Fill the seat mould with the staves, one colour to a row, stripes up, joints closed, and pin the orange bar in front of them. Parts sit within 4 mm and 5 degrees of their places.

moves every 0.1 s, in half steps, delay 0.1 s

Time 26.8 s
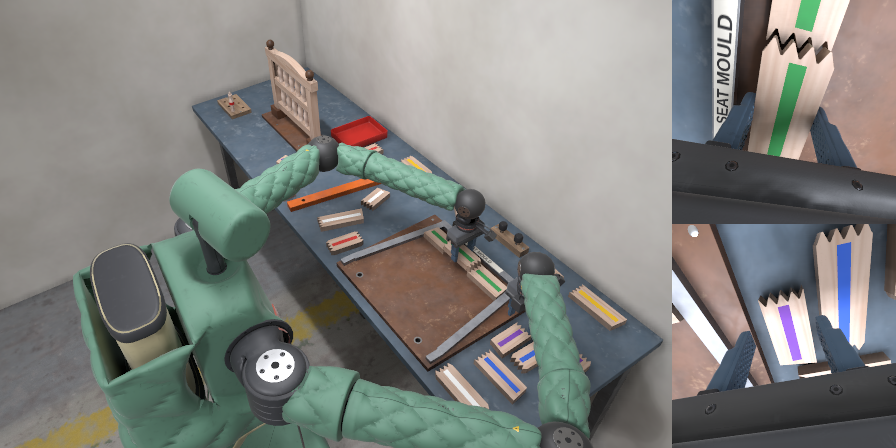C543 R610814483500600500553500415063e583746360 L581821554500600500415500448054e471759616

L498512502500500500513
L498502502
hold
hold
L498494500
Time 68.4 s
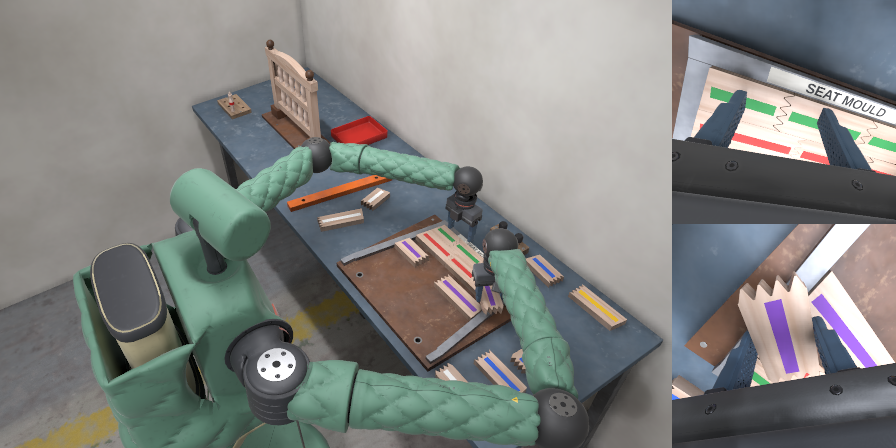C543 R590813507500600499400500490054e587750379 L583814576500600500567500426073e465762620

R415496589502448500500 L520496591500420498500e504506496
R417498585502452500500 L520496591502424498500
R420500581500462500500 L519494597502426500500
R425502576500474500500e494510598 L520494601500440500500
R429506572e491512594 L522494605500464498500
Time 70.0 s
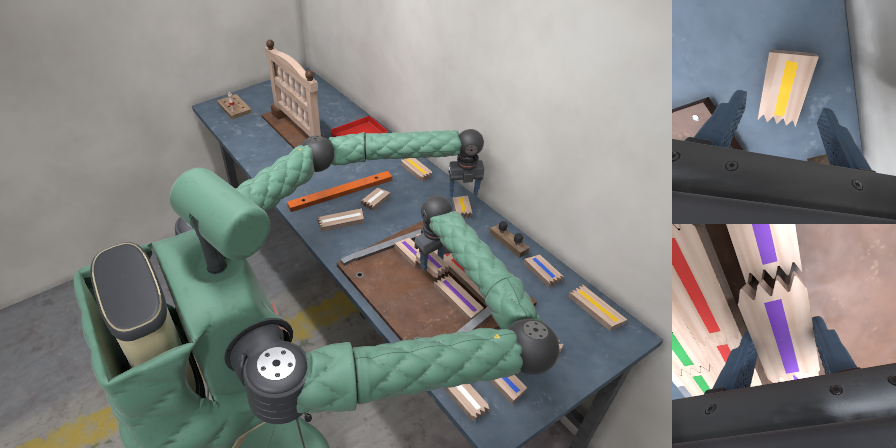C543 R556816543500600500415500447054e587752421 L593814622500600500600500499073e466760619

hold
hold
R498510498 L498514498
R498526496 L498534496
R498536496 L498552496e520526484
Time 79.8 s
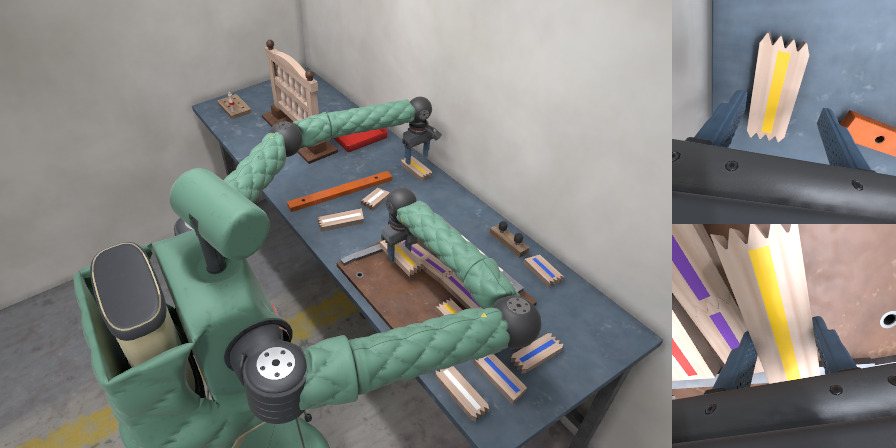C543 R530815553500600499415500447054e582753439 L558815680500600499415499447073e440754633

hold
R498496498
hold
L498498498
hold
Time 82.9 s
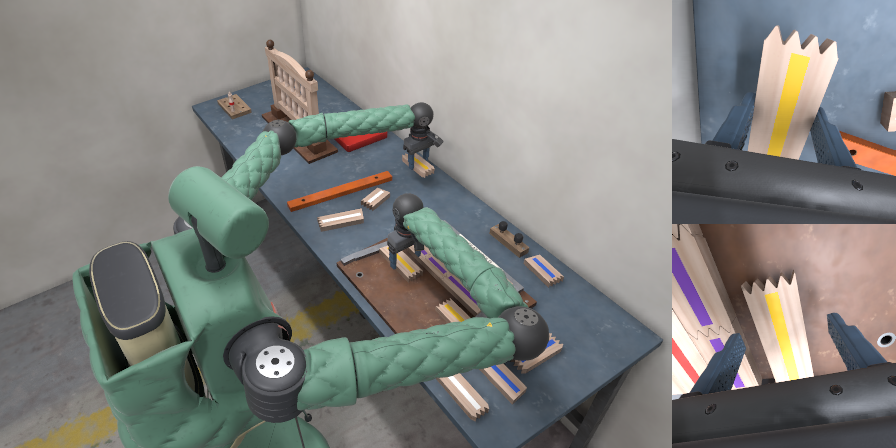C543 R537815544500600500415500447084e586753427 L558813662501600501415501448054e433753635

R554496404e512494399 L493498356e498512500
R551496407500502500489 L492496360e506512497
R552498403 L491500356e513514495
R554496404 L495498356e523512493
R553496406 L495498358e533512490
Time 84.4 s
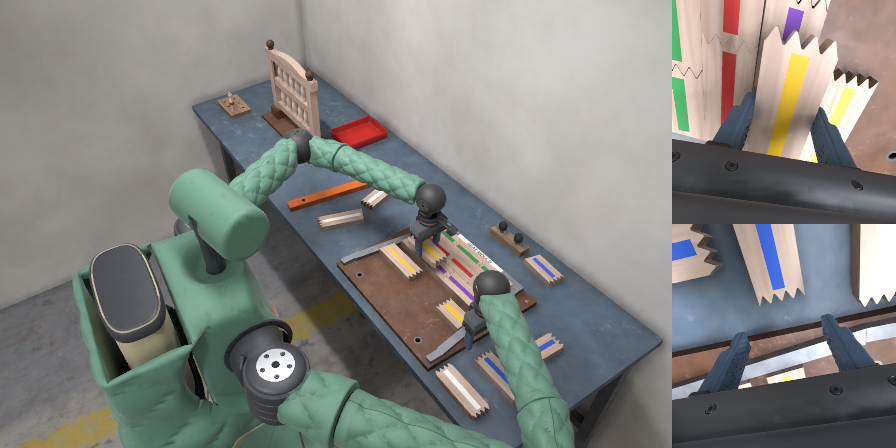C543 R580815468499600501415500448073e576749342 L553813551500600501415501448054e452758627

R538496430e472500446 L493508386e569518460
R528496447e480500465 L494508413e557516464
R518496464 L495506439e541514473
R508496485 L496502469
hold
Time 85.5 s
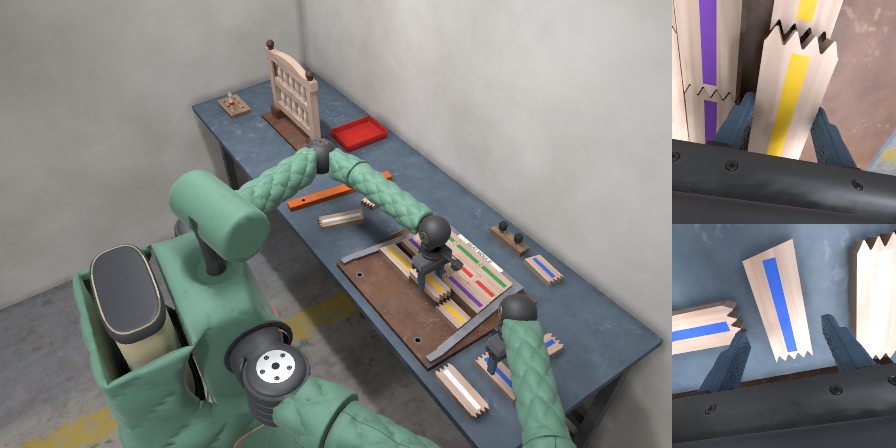C543 R590815451500600500415500448073e568748327 L552816523500600500415500448054e469762617

R496496504
hold
hold
hold
R498514500 L498512500
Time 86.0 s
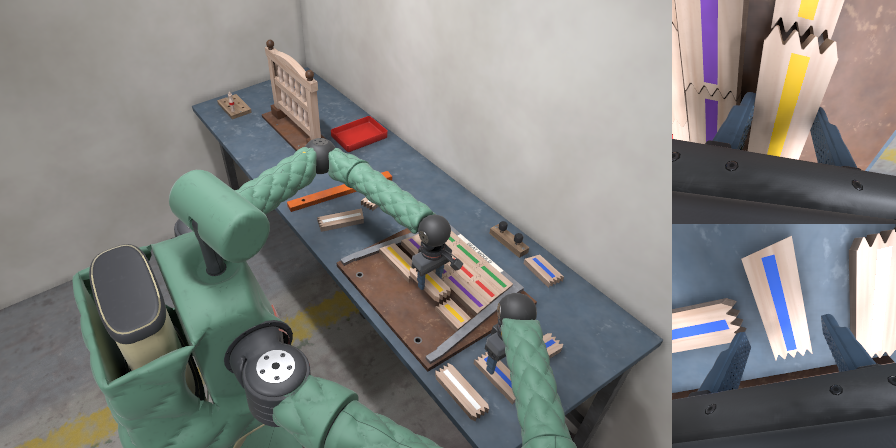C543 R590814451500600500415500448073e568748327 L552816523500600500415500448054e468762618

R498534500 L498530498498502500500
R500550500 L498538498
R500556502498500498500 L498532500500500500500
R498548502 L496522502
R496536500500500500468 L496514502500500500530
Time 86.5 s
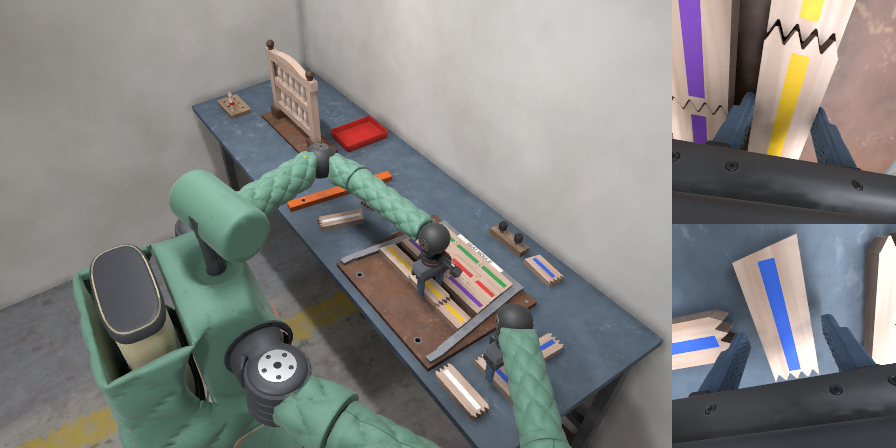C543 R590826452500600500415500448073e569752328 L552824523500600500414500448054e468766617

R498514500
hold
L498498500
hold
hold
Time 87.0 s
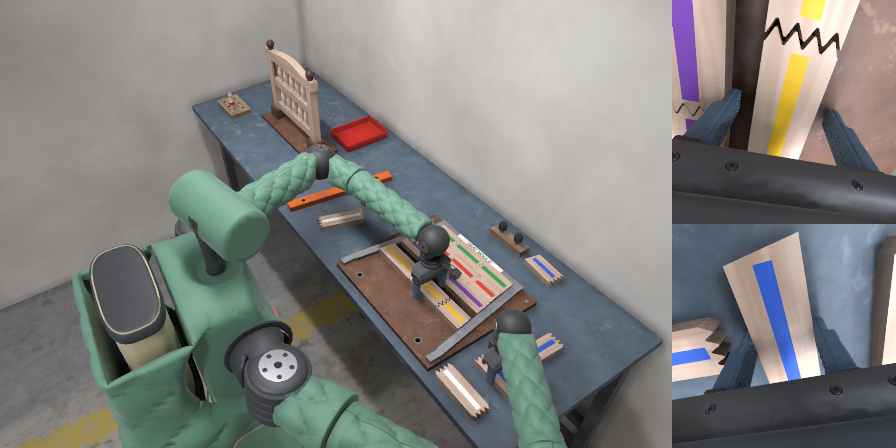C543 R590830451500600500415500448054e569754329 L552825523500600500414500448084e468767617

R498494500 L498494500
R498484500e505492509 L494480497
R498466502 L496466498
R496446504 L523452507496500498500
R489434509 L560448517495502495500
R473434527 L593462527493504495500e533490480
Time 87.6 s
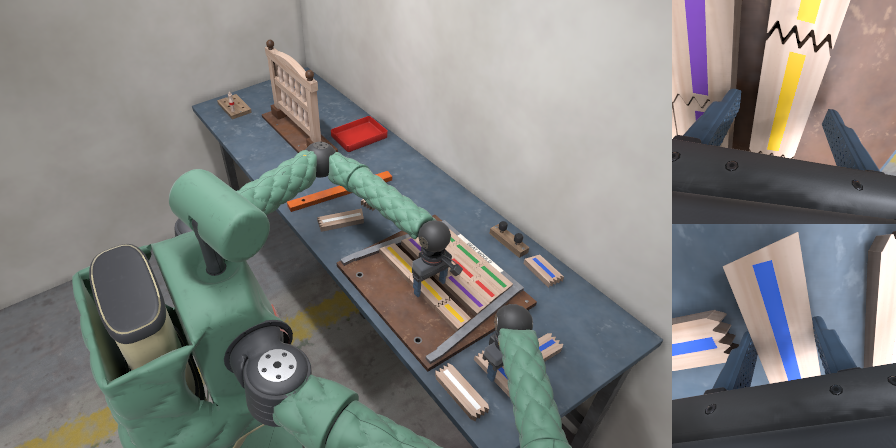C543 R590824452500600500415500448054e569751328 L553819523500600499414500448084e468764617

R454450545 L613486531491504495500e539502472
R440470561 L627496535489504493500e546508465
R434488567 L625496535489504493489e549510461
R429494570 L625494533489504491500e554510456
R430496568 L623494533489504491500e556512450
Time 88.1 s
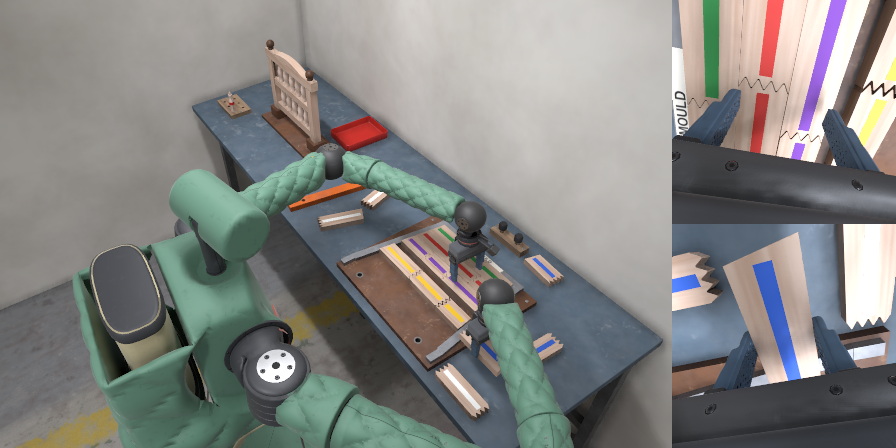C543 R578814464500600500415500448054e575749339 L584815531504599490412499452084e478763610

R430498568 L623494533489506493500e561510443
R432498566 L621494532489506493500e566508435
R434502563 L619494532491504493500e569506428
R436504561 L619494534493502493500e574504416
R443506556 L609496531495500493500e579500409
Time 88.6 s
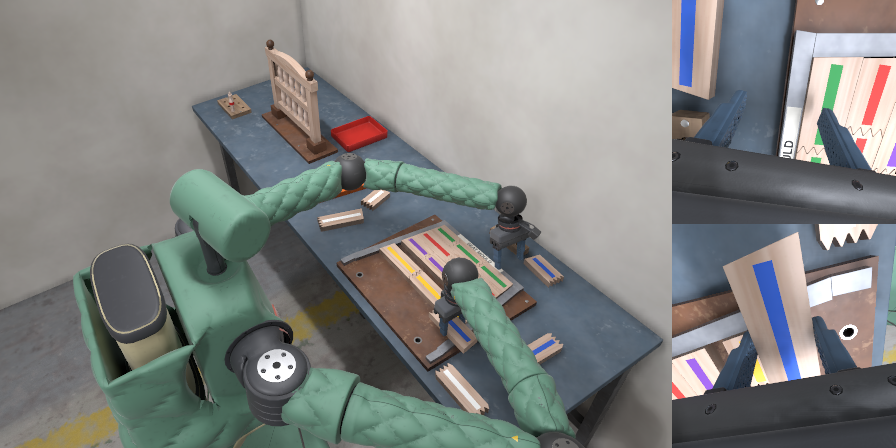C543 R560814482500600500415500448054e583750359 L617814540509597479410498456073e493764596

R450504550 L597496528498500496500e576492402
R461502538 L574496523
R473500525 L552496516
R484498512 L525496509
L506496503
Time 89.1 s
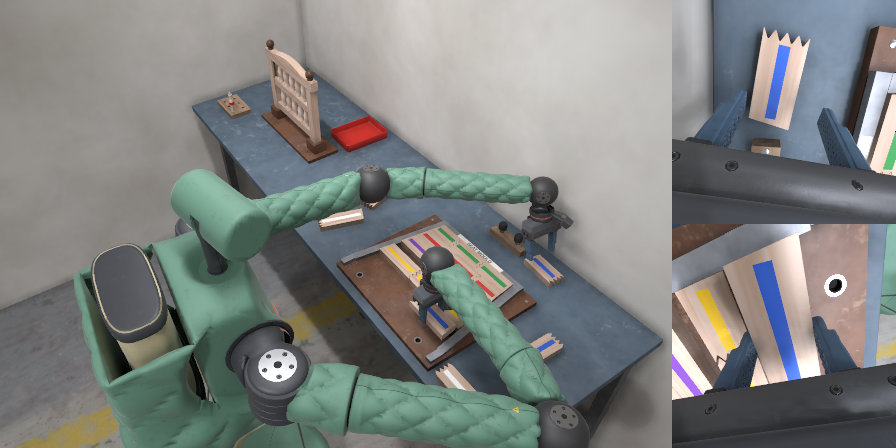C543 R549816493500600500415500448054e586752374 L641814547510597476410499457073e509761577

hold
hold
hold
hold
R498520502e499512508 L498514496
R500542504e499524510 L501532492
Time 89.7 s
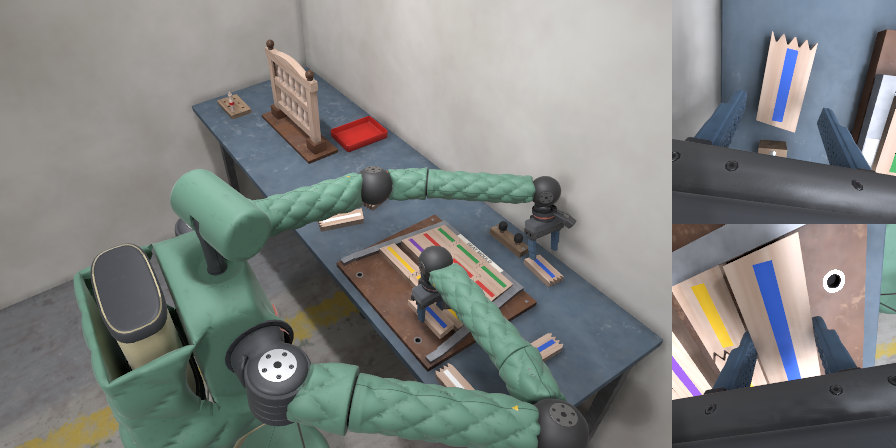C543 R548816494500600500415500448054e587753375 L642814547511597477410500457073e510761575

R509542507e499524508 L504550486
R519530510 L504560486
R517510510 L504548486
R509502507500500498530 L501532490500498498468
L496514496
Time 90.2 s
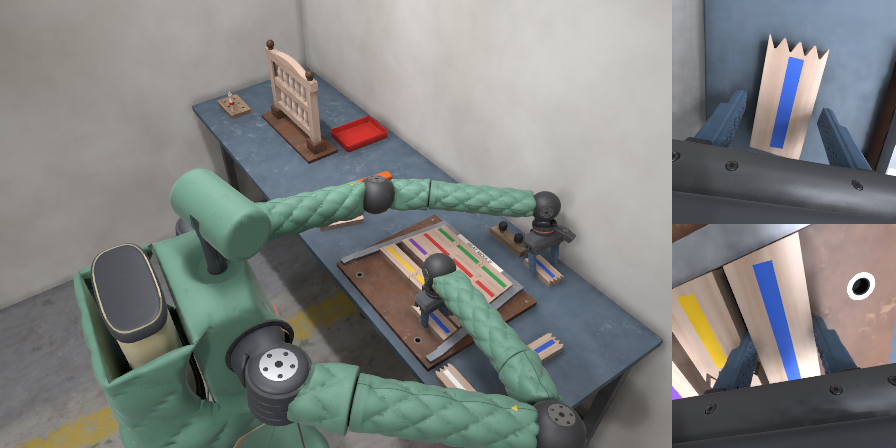C543 R552825496500600500415500448054e587756376 L644828544511597477410500456073e511768571

hold
hold
R500496500 L498492500
R496488498 L498472500
R495474495500502500500 L494448499
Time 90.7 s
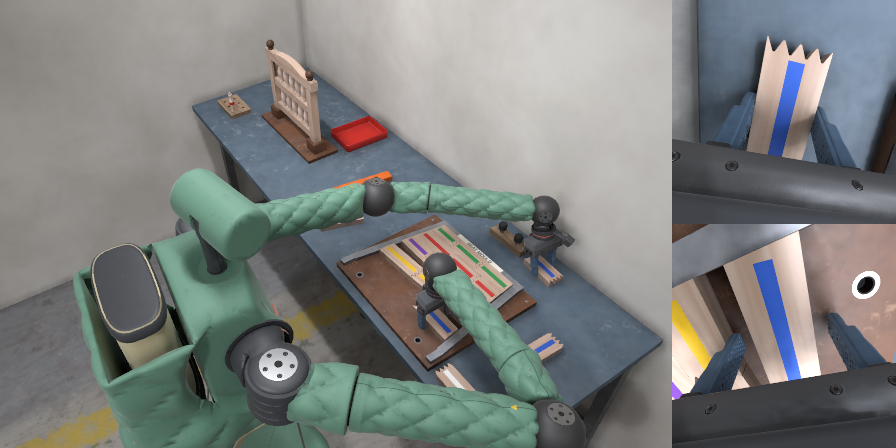C543 R552825496500600500415500447084e586756376 L644829543512597477410500456054e511767571

R503454494500510500500 L476426501e498472514
R515444492500520500500 L451420502e479474542
R538458484500538500500 L417438506e451492575
R557482479500552500500 L386474507498498502500e429516590
R568494474500562500500 L370494509498496502500e418522595
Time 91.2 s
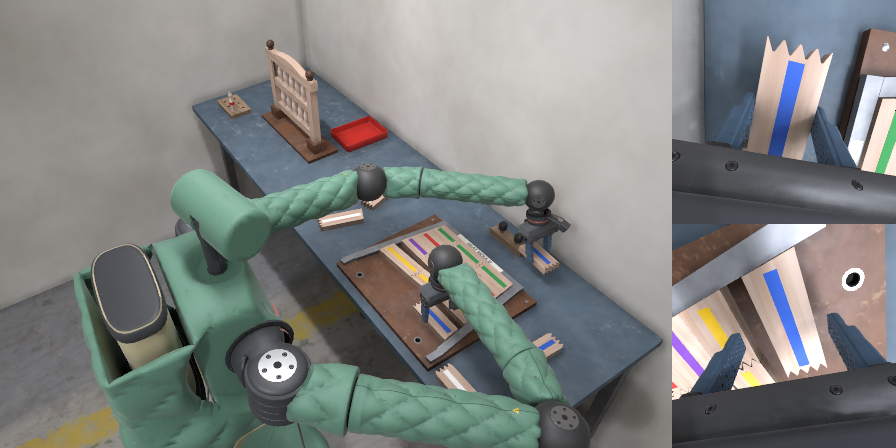C543 R556815494500600500408500461084e586751372 L635813544512597478410501456054e504762584

R570496472500562500489 L368498507498496502500
R568496472500562500500 L369498505
R568496472498562498500 L368496507498498502500
R566496473498562498500e494500479 L370498507498498502500e414514564
R565496475500562500500e494498481 L368500507500496502500e412508560
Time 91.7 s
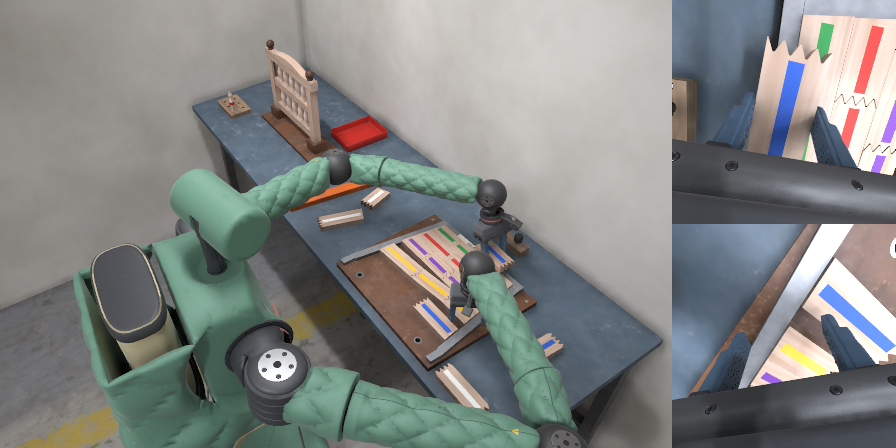C543 R575815486500600500402500518073e583752361 L601813545513597477412501453054e478766610

R568496474500562500500 L368498507e409510556
R568496474500560498500 L368498507498498502500e410510550
R570496472500562498500 L366500506498498502500e406506547
R572496472500560498500 L366498506498496502500
R576496471500548498500 L368498507
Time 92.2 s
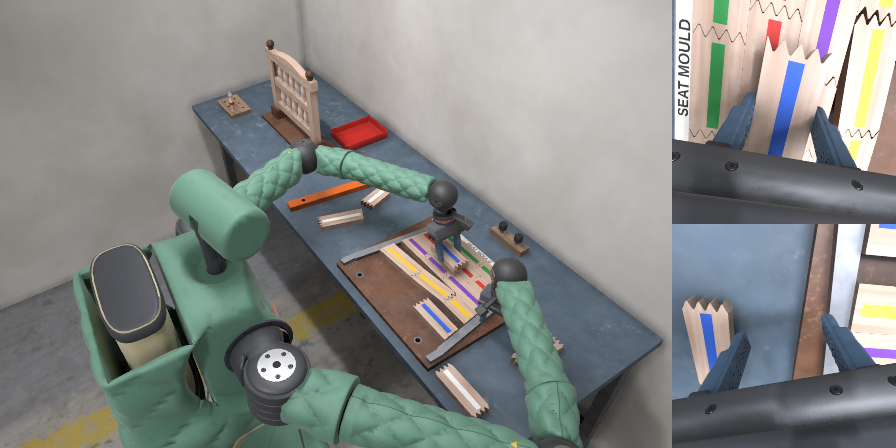C543 R594814479500600500428500569073e581751353 L566813547514597478413501450054e451767626

R582496467500536500500 L368500509500498500500
R580494467500520500500 L372502507500498500500
R574496470 L374502507500498502500e400496527
R555496478 L382504506e407490521
R536496486 L395508504
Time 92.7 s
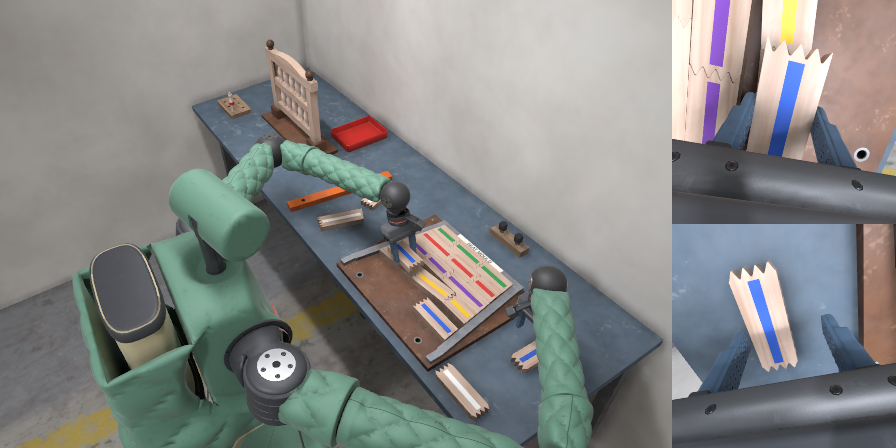C543 R617814470500600500450500587073e579751349 L529814550514597478415501448054e418765637

R517496494 L417508502
L443506503
R500498500 L472502501
L490498501
hold
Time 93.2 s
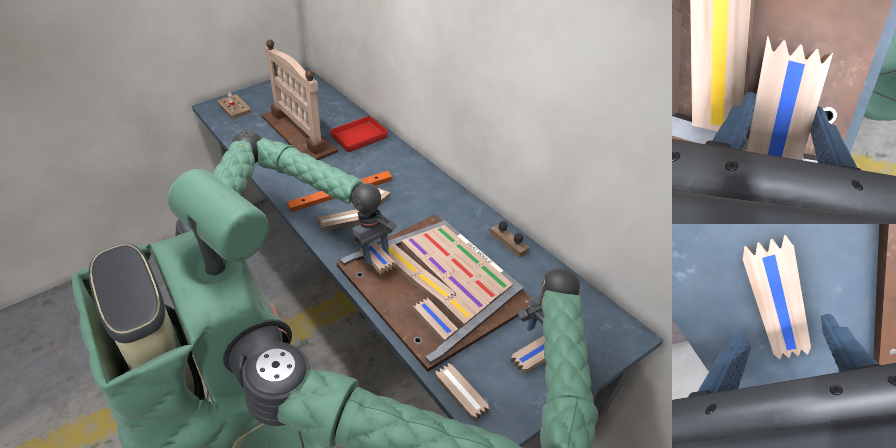C543 R620814469500600500450500586073e579751349 L514816550514597478415500448054e406765638

hold
L498498498
hold
R498496498 L498498498
R498496498 L498498498
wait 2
R498514498 L500520498500498500500
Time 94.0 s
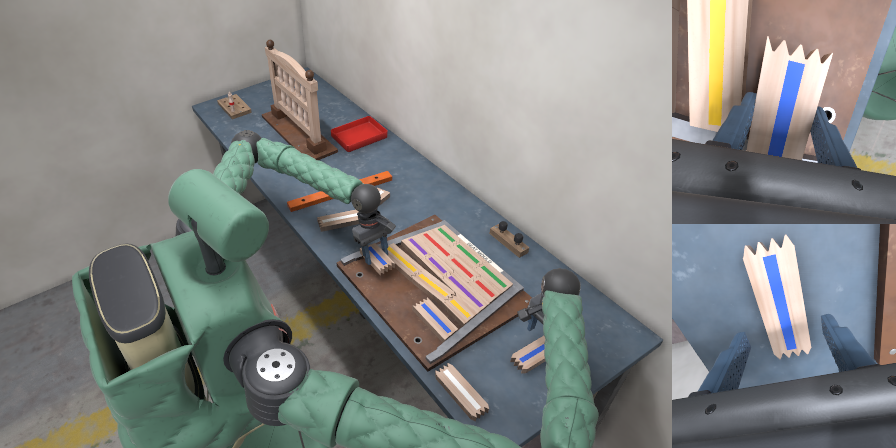C543 R620814469500600500450500586073e579751349 L514816550514597478415500448054e406765638

R498534498500502500500 L502542500
R498554498 L509544507
R498558498e504524517 L516526514
R496552498e504516515 L515512512
R496536498500500500468e504514515 L509502507500500498530
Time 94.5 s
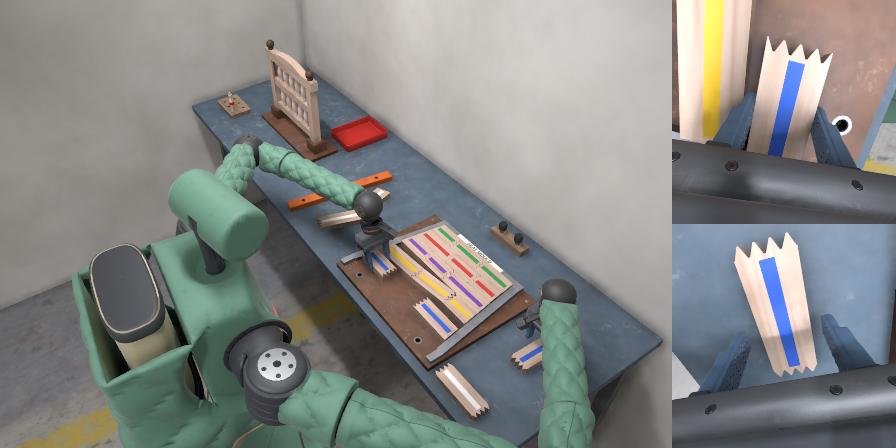C543 R620826468500600500450500587073e579755349 L516824552513597478415500447054e407769638

R498518500
L500498502
hold
R498492498 L498496500
R498474498 L494482497
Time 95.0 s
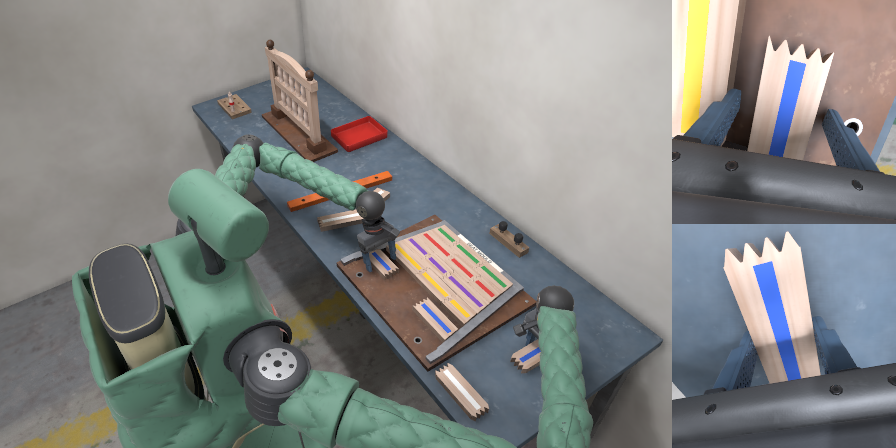C543 R620830468500600500450500587054e579756350 L517825553514596478415500447084e407769638

R496450502 L492464499502496500500
R482426512500490500500 L493450523504480502500
R461416526500476500500 L498448552504460504500
R430442546500456500500 L499466574505442505500e477476503
R404474563498440500500 L499488591507430507500e471482505
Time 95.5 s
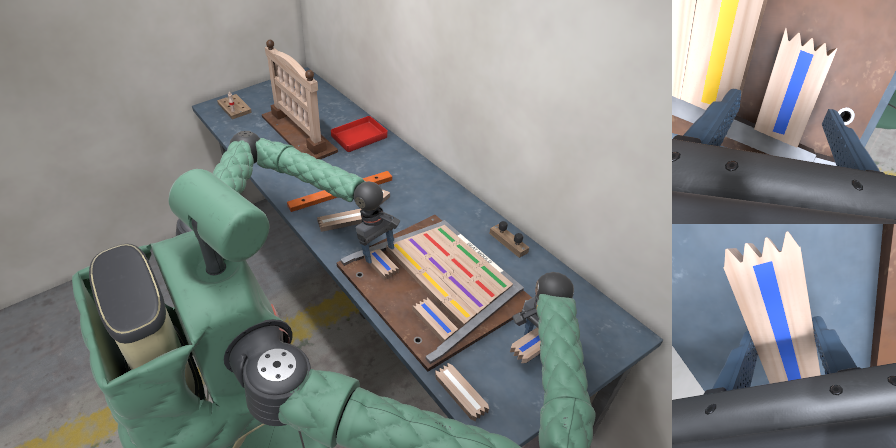C543 R616816471500600500444500583054e580752350 L517816558516597482424500435084e404765639

R393492572498432500500 L501498597505426509500e473488503
R391496574500430500500 L498498598503424510489
R393498572500432502500e520504569 L499496595503426510500
R393498570500432502500e519506575 L497496590503426510500
R391496572500430502500e518506583 L497496592503424510500
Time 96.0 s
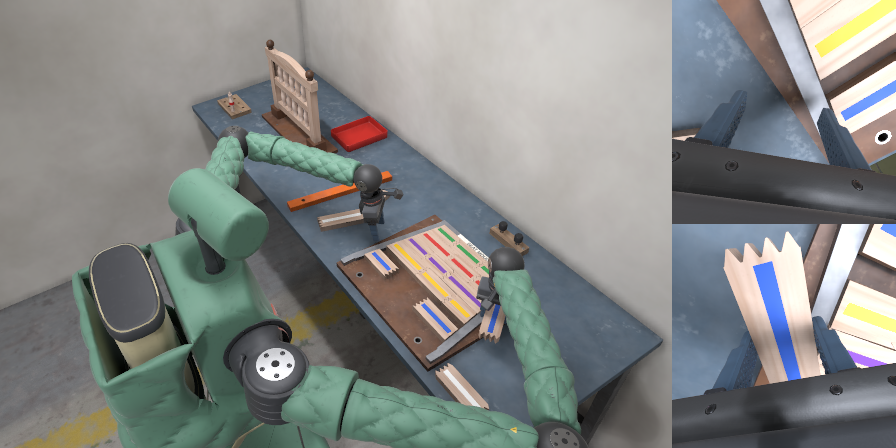C543 R589814489500600499407501536054e584751363 L517815583514599496481499402073e395760639

R391498572502430500500e516508586 L497496592501426510500
R391498572502430500500e515502594 L497496592499426510500
R393498568500434502500 L497496590497426510500e504504500
R393498568500440502500 L497494596495430509500e502496500
R400498565500452500500 L498492598495440507500
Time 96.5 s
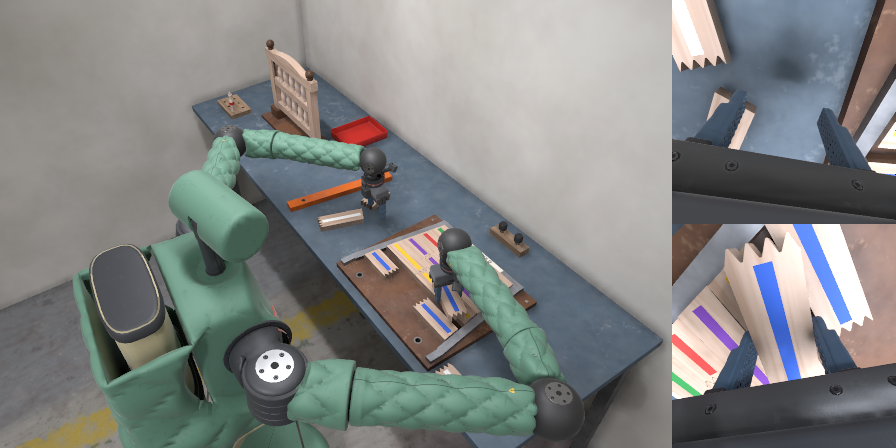C543 R557814511500600499406500466054e589750392 L516815611503600501555499416073e391758640

R402506561500468500500 L498496602498458504500
R415506556502486500500 L501494597500482502500
R430506544 L501494581502494500500
R455504527 L502494553
R477502511 L501494526
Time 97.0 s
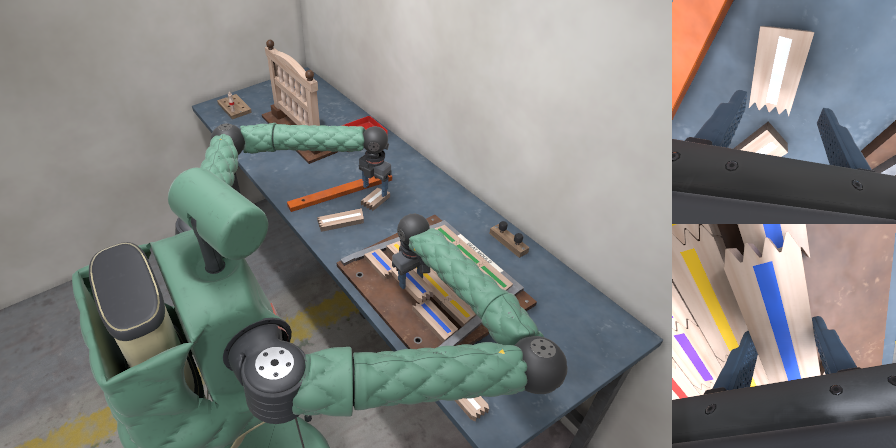C543 R535816526501600500415500448054e588753413 L516815636500600500575500434073e390758640

hold
R500496498
hold
hold
hold
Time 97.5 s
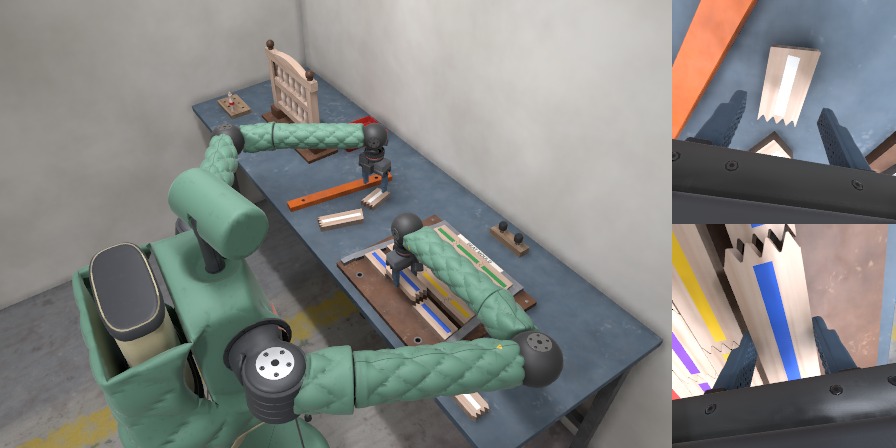C543 R533816527500600500414500448054e588753414 L516814638500600500575500433073e389758640

R500498496
L500494498
hold
R500496498
hold
hold
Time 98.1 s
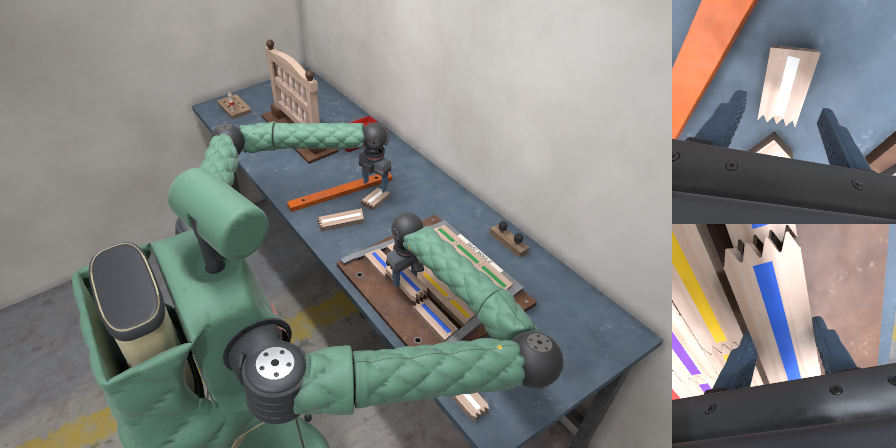C543 R534816527500600500414500448054e588753414 L516814638500600500575500433073e390758640

R499510494500498500500 L500514496
R497524492500496502500 L500534496
R497534494 L500550496500502500500e518518498
R498534496 L500558496e518520498
R498524498 L500550496e518520498
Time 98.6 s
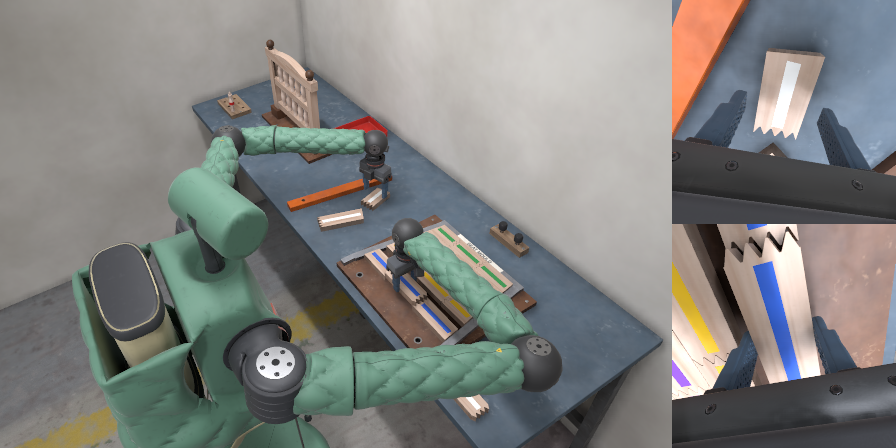C543 R533823526499600500415499447054e587757413 L517824638500600500574500433073e390760639

R498512498500500498530 L498536498500500500468e516518498
L498514498e514506500
L498502498e512508499
Le512508499
L500492498
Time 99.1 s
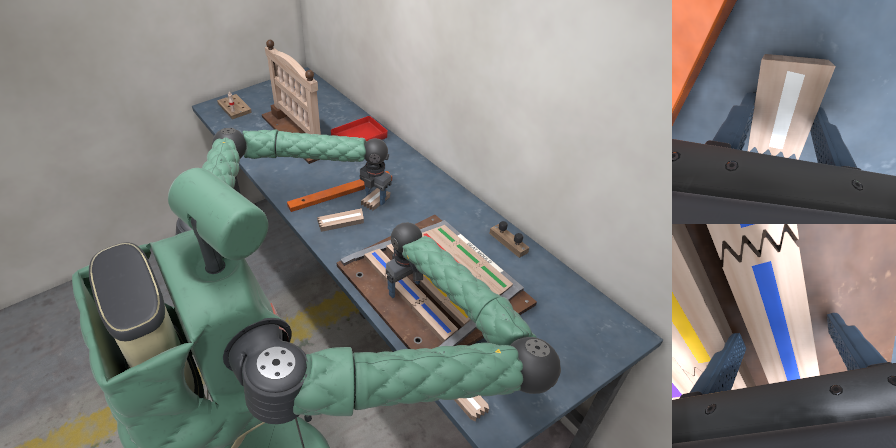C543 R533825526500600500415500447084e587758413 L517830638500600500574500433054e391762639

R496488496 L500472498
R495476491 L499450494
R500454482 L501426478500508500500
R508442469 L505416454500518500500
R521454440 L514438417500530500500
